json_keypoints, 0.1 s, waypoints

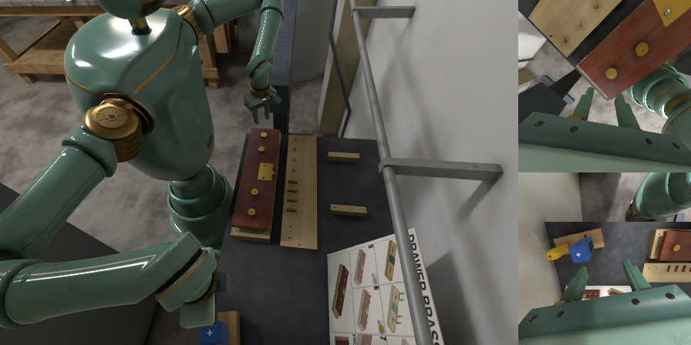R 320 -507 290, -1 0 -100, -24 97 0, 62. L 321 147 148, 0 0 -100, -79 -61 0, 38. Base. Camera 451 -567 811, -13 56 -82, 99 14 -6
{"right": {"points": [321.8, -507.3, 409.7, 330.0, -547.1, 289.6, 310.5, -467.6, 289.8]}, "left": {"points": [321.2, 147.1, 268.0, 298.1, 129.5, 148.0, 344.4, 165.1, 148.1]}, "base": [0.0, 0.0, 0.000]}

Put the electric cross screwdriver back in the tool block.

{"done": true}
